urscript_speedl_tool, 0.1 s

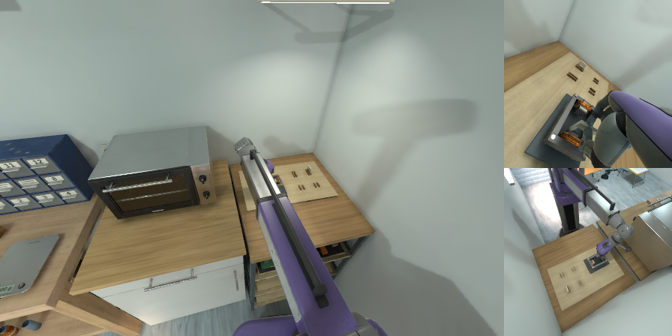R 65 672 699, -5 100 -1, 99 5 11, 0, tips 17 38 104, 20 53 103, 7 32 69, -8 29 64, -17 31 57. Base. Camera 787, 0 66 75, 100 0 0

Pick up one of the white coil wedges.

speedl(in_tool([0.006, -0.004, 0.025, 0.04, 0.05, 0.07]), a=5)
rq_move(255)
set_thumb([0.000, 0.000, 0.000])
set_index([0.000, 0.000, 0.000])
set_middle([0.000, 0.000, 0.000])
set_ring([0.000, 0.000, 0.000])
set_little([0.000, 0.000, 0.000])
set_base([0.000, 0.000, 0.00])
